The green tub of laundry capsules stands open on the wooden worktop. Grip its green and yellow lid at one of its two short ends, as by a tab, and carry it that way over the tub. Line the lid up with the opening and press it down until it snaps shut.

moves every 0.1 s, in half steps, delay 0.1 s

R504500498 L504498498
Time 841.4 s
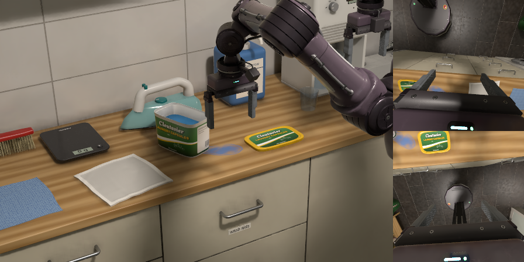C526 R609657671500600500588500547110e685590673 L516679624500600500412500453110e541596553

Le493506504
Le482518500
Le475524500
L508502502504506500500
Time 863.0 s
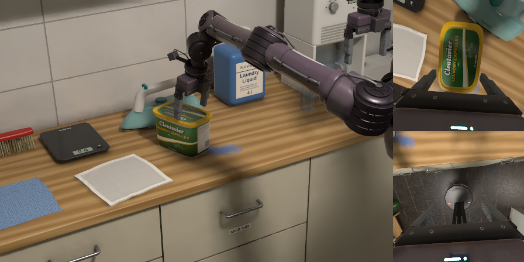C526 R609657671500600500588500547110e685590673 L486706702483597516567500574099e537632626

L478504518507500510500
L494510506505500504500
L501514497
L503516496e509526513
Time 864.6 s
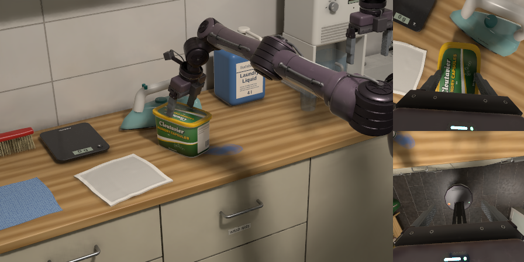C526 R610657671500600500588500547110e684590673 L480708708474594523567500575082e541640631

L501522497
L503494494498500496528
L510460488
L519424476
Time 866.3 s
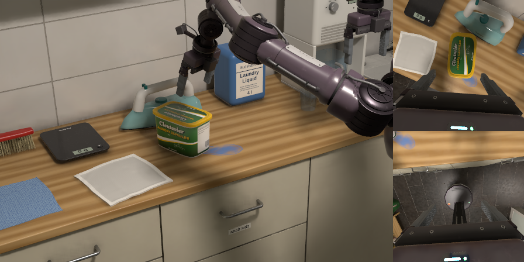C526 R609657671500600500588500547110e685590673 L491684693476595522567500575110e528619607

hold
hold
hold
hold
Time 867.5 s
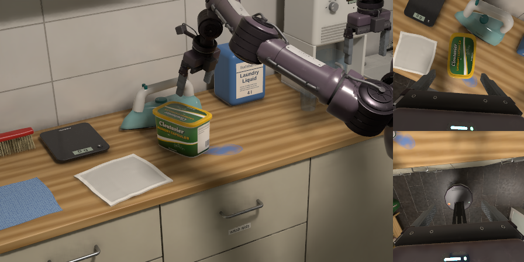C526 R609657671500600500588500547110e685590673 L491684694476595522567500575110e529620607

done
